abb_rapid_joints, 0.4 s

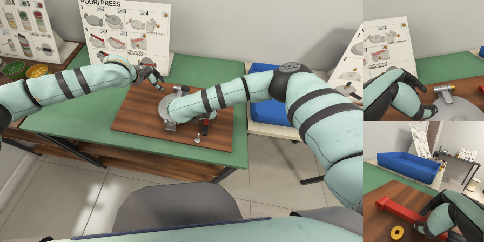R joints 78 28 -96 95 112 -140 -100, 455 -147 40, 48 -14 -86, -28 -96 0, 3, tips 12 28 103, 13 51 104, 5 38 53. L joints 68 47 -70 96 65 -47 97, 550 30 126, -10 -59 -80, -100 4 9, 18, tips 13 -18 104, 13 -61 105, 5 -37 62. Torso joints 270. Base. Head -5 54. Camera 116 -6 581, 50 -5 -87, -8 -100 1
T_ROB_R: MoveAbsJ [77.9,27.9,-96.4,95.2,111.7,-140.3,-100.4], vmax, fine, tool0;
T_ROB_R: g_MoveTo 3.4;
T_ROB_R: Set_thumb [12.5,28.1,103.4];
T_ROB_R: Set_index [13.2,50.6,104.2];
T_ROB_R: Set_middle [5.3,37.7,52.7];
T_ROB_L: MoveAbsJ [67.6,46.6,-69.8,95.9,65.3,-46.9,97.5], vmax, fine, tool0;
T_ROB_L: g_MoveTo 18.1;
T_ROB_L: Set_thumb [13.2,-18.0,104.3];
T_ROB_L: Set_index [13.3,-60.7,105.2];
T_ROB_L: Set_middle [5.1,-36.7,62.2];
Set_torso [270.2];
Set_base [0.0,0.0,0.0];
Set_head [-4.9,54.2];

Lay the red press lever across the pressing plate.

T_ROB_R: MoveAbsJ [82.1,29.9,-96.5,98.8,117.4,-142.2,-98.1], vmax, fine, tool0;
T_ROB_R: g_MoveTo 0.0;
T_ROB_R: Set_thumb [15.1,49.9,94.2];
T_ROB_R: Set_index [17.2,29.9,94.9];
T_ROB_R: Set_middle [5.3,37.8,52.6];
T_ROB_L: g_MoveTo 17.7;
T_ROB_L: Set_thumb [13.6,-18.0,104.3];
T_ROB_L: Set_index [13.2,-59.7,105.2];
T_ROB_L: Set_middle [4.7,-36.9,61.9];
Set_base [-0.1,-0.1,0.0];
Set_head [-4.9,54.0];
